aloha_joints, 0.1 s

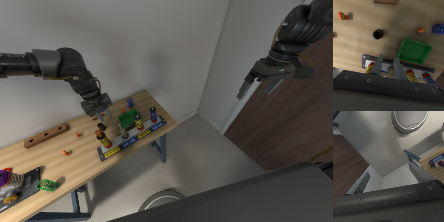R joints -10 137 18 126 -61 37 148, 375 -415 304, 0 0 -100, 0 100 0, 110. L joints 111 21 -121 96 -64 17 6, 555 194 122, 0 -1 -100, 38 -92 0, 30. Torso joints 740. Base. Camera 127 -18 584, 64 -16 -75, -23 -97 0
[1.938, 0.370, -2.119, 1.670, -1.126, 0.302, 0.096, 0.28, -0.178, 2.384, 0.309, 2.201, -1.058, 0.643, 2.583, 1.00, 0.740, 0.000, 0.000, 0.000]

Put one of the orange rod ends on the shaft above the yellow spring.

[1.939, 0.487, -2.192, 1.681, -1.101, 0.272, 0.015, 0.28, -0.179, 2.383, 0.308, 2.201, -1.059, 0.641, 2.583, 1.00, 0.741, 0.000, 0.000, 0.000]
